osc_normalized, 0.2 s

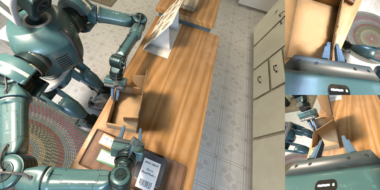R 506 -235 170, -13 83 -55, 99 15 0, 58. L 348 -65 45, 7 -49 -87, -99 -15 0, 15. Base. Camera 543 -373 762, -7 46 -88, 95 31 9

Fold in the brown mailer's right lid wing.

[-0.011, -0.137, 0.023, 0.000, 0.000, 0.000, -0.06, -0.003, 0.009, 0.012, 0.000, 0.000, 0.000, 0.46, 0.000, 0.000, 0.000]
